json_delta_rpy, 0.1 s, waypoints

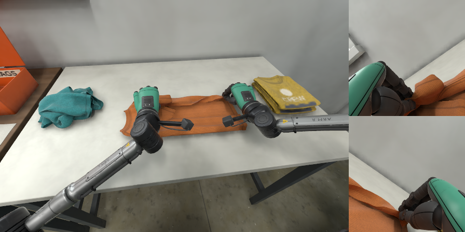R 618 -251 33, 67 6 -74, 74 5 67, 0, tips 16 45 125, 22 55 127, 5 50 127, -13 47 122, -28 49 110. L 581 36 56, 66 3 -75, -75 -5 -66, 0, tips 14 -36 126, 20 -49 125, 3 -49 126, -13 -47 121, -27 -49 109. Base. Head -4 36. Camera 176 -6 422, 67 -6 -74, -7 -100 1

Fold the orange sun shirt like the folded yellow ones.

{"right": {"position": {"x": 0.7, "y": 0.2, "z": 0.4}, "rotation": {"roll": -0.1, "pitch": 0.9, "yaw": 0.0}, "thumb": {"thumb_x": 4.4, "thumb_y": 35.7, "thumb_z": -21.1}, "index": {"index_x": -3.4, "index_y": -25.5, "index_z": -11.9}, "middle": {"middle_x": 0.5, "middle_y": -13.4, "middle_z": -7.6}, "ring": {"ring_x": 0.0, "ring_y": 1.2, "ring_z": -0.1}, "little": {"little_x": 0.1, "little_y": 0.9, "little_z": 0.0}}, "left": {"position": {"x": -13.8, "y": -1.4, "z": -6.5}, "rotation": {"roll": -0.1, "pitch": -2.0, "yaw": 0.5}, "grip": 0.01, "thumb": {"thumb_x": 3.3, "thumb_y": -23.0, "thumb_z": -8.0}, "index": {"index_x": -0.4, "index_y": 8.6, "index_z": -3.8}, "middle": {"middle_x": 1.2, "middle_y": 6.1, "middle_z": -4.0}, "ring": {"ring_x": 0.0, "ring_y": 0.2, "ring_z": -0.1}, "little": {"little_x": 0.1, "little_y": 0.0, "little_z": 0.0}}, "head": {"pan": -0.3, "tilt": 0.6}}
